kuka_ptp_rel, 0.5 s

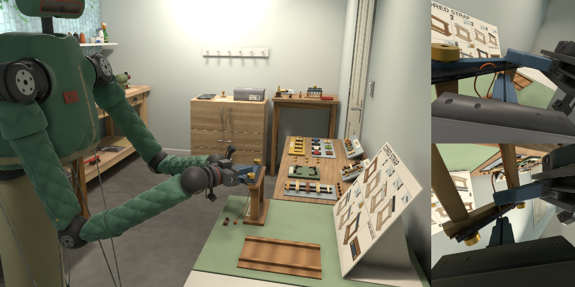R joints 10 -8 -3 113 -126 54 132, 793 -19 167, 71 71 0, -71 71 0, 2. L joints 20 25 -37 109 -141 18 -5, 792 -9 117, 71 -71 0, -71 -71 0, 2. Torso joints 761. Base. Camera 961 -1217 597, -22 94 -27, 97 23 1

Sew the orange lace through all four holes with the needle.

R: GRIP(0.0)
L: PTP_REL {A1 0.07, A2 0.11, A3 0.04, A4 0.14, A5 0.01, A6 0.39, A7 0.02}
L: GRIP(16.9)
